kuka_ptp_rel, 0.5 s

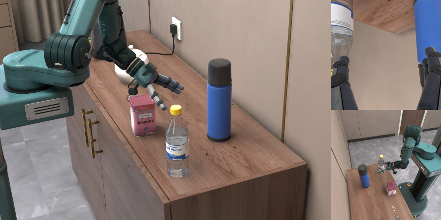R joints 48 -93 43 131 94 -53 -97, 453 -58 185, 57 -56 -60, 70 71 0, 106, tips 0 -64 122, 10 63 123, -10 63 123. Torso joints 777. Camera -95 -1437 899, 32 83 -45, 93 -38 -4

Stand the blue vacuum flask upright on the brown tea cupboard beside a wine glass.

PTP_REL {A1 -7.14, A2 11.68, A3 -0.63, A4 -11.15, A5 -5.99, A6 0.27, A7 -14.28}
